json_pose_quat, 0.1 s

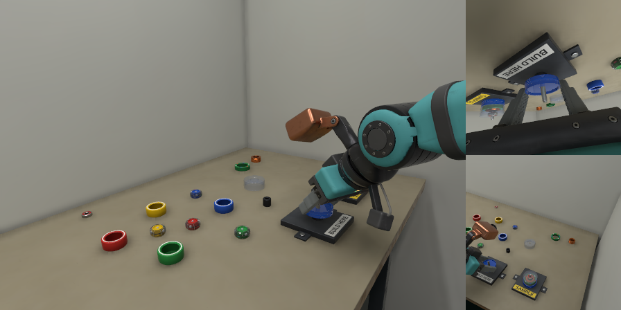R 382 -251 44, 53 -41 -74, 61 79 0, 55. Base. Camera 288 268 300, 46 -84 -28, -88 -46 -4
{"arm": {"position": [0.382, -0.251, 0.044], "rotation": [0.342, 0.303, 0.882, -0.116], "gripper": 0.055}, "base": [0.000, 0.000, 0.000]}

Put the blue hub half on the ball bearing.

{"arm": {"position": [0.383, -0.251, 0.028], "gripper": 0.047}}
